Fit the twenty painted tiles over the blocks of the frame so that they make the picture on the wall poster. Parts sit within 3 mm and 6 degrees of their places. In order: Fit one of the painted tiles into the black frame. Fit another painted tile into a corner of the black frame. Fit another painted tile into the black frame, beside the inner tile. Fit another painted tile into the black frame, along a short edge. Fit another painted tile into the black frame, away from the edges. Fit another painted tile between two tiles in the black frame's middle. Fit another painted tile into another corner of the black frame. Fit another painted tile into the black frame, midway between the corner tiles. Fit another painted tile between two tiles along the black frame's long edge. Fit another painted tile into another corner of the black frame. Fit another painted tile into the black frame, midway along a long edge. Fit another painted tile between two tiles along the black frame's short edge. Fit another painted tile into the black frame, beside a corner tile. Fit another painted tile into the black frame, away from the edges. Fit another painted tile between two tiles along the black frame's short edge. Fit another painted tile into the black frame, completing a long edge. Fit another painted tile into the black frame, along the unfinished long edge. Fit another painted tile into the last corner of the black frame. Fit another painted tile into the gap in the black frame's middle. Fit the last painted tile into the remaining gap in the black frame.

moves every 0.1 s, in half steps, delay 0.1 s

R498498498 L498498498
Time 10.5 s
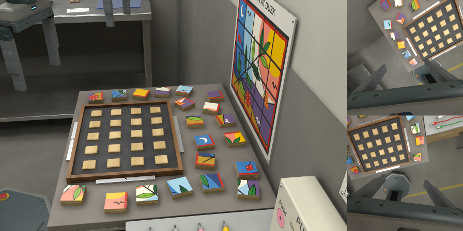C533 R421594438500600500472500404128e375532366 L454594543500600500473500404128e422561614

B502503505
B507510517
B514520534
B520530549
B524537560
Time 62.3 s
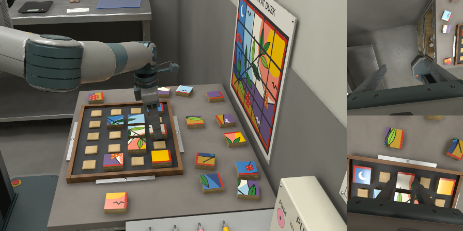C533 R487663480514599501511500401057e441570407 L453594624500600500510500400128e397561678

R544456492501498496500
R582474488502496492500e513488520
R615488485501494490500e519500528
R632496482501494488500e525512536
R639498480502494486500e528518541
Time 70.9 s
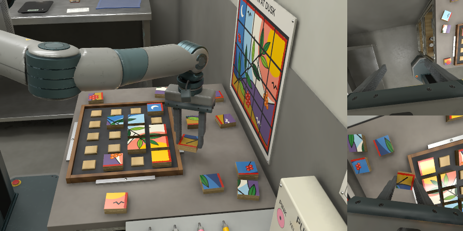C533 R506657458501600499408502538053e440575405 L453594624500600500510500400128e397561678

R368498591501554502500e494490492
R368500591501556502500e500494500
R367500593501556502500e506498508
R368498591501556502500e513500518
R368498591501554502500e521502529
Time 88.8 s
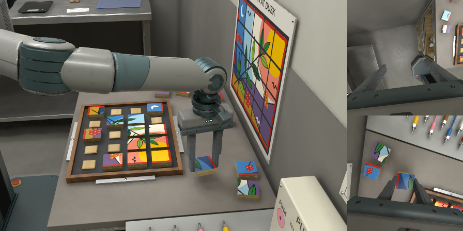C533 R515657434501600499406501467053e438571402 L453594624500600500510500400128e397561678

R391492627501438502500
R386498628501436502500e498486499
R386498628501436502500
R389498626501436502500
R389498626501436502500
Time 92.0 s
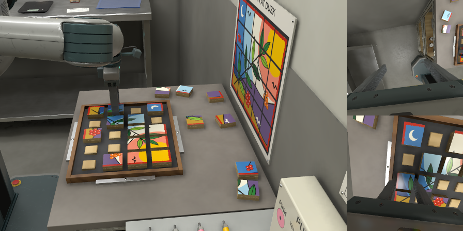C533 R450665511499600500511500401053e453571430 L453594624500600500510500400128e397562678

R498504499501500498504
R498500499500500500500
hold
R499494498
R499472498
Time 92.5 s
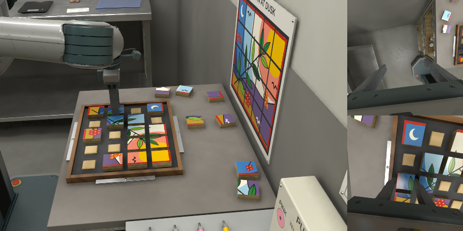C533 R450666511500600500511500401057e453571430 L453594624500600500510500400128e397562678

R502448501500500500507
R516444517500502500500
R538458536500506500500
R567478565500510500500e521490564
R594490587500514500500e527496593
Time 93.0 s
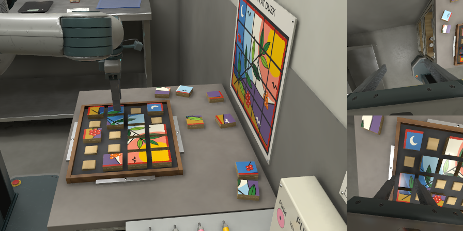C533 R454657515500600500509500400064e455566434 L452594624500600500510500400128e397562678

R608496604501518498500
R612500609501518498500
R610506609501518498500
R608514604501516498500
R590522584501514498500
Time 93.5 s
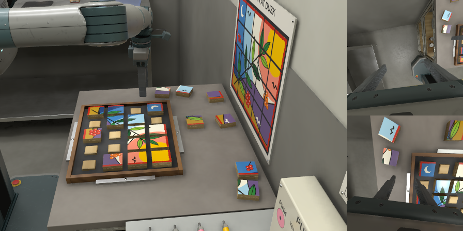C533 R478657537499600500496499400064e460569460 L453594624500600500510500400128e397561678

R569526564501510496500
R540518536503506497500
hold
R504502501
hold
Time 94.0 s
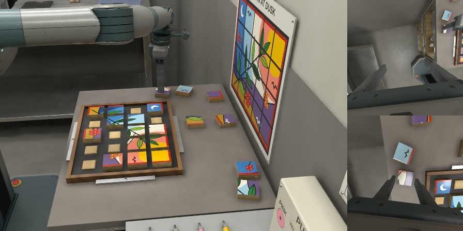C533 R489661548499600500490500401064e460574470 L453594624500600500510500400128e397561678

hold
R499522498
R499540496500502500500
R499542496
R499524498500502500482
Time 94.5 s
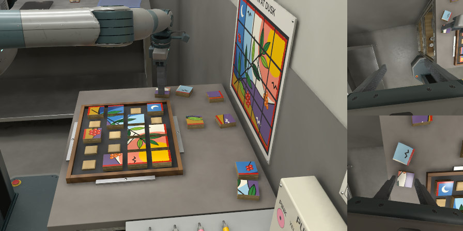C533 R489666548500600500489500401064e461577470 L453594624500600500510500400128e397561678

R498508499
hold
hold
R499496498
R499474498501500498504
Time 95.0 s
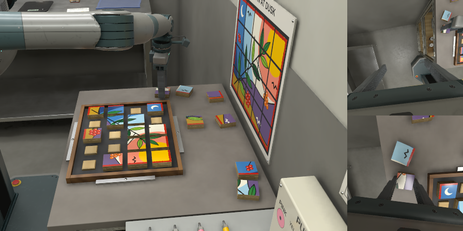C533 R489668548499600500489500401053e461578471 L453594624500600500510500400128e397561678

R497448495501502498500
R490440476500510500500
R479450450500520500500e497458451
R463466410500538500500e494462413
R453476380499552502500
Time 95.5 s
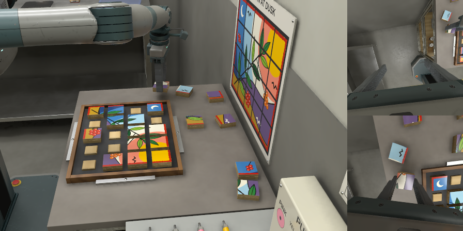C533 R487658541501600500478501402053e460569462 L453594624500600500510500400128e397562678

R445486359499560502500
R443492352499564502500
R441498352499564502500
R438498353499564502500e454488364
R441500352499564502500
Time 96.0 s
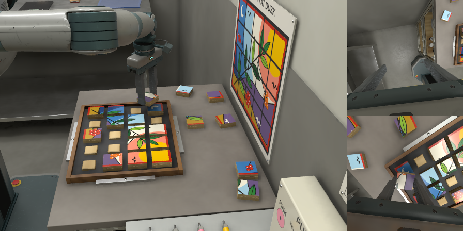C533 R475657510501600500436501423053e453565431 L453594624500600500510500400128e397562678

R441498352499566502500
R441500350499566502500
R441500352499566502500e416504372
R441502352499564502500e404506370
R441504358499562502500e400510384
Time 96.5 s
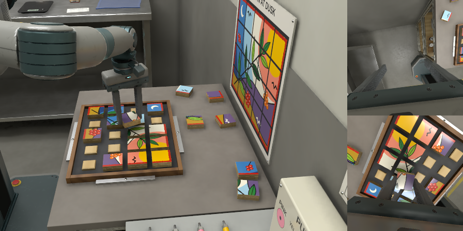C533 R464657481501600501409501458053e440565406 L453594624500600500510500400128e397562678

R451512382499552502500
R463520410498540501500
R479518448498522501500
hold
hold
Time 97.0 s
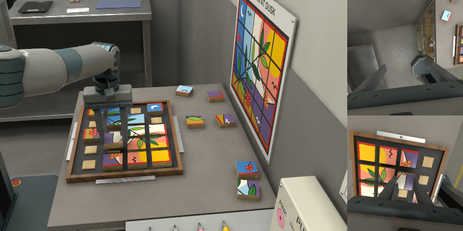C533 R455660460500600500401500489053e421568386 L453594624500600500510500400128e397562678

hold
hold
R498512499
R499524498
R499530498500502500500
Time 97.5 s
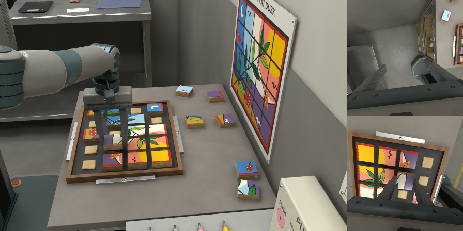C533 R455662460500600500401500489053e422569386 L453594624500600500510500400128e397562678

R498526499
R498516501
R498508499501500498514
R498502499501500498504
hold
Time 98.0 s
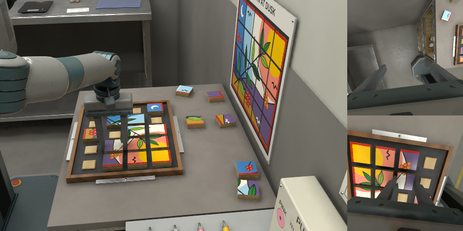C533 R455665460500600500400500490057e422571386 L452594624500600500510500400128e397562678

hold
R498494501
R498470501
R502448499500498500507
R523444494498488499500e505468510
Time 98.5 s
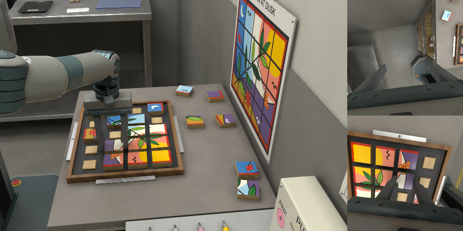C533 R455662460501600500401501490064e421570385 L453594624500600500510500400128e397562678

R552458486492476500500
R595476475488458499500
R628490468485444496500
R648494461483434493500e552490552
R655496459482430491500e550492552
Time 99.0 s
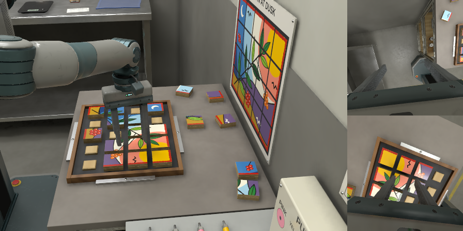C533 R476657455503600492409500459064e428565392 L453594624500600500510500400128e397562678

R655494459481428486500e544494548
R657494460484428485500e541504545
R657496460487430482500e535506539
R657496460487430482500
R658496458489430480500
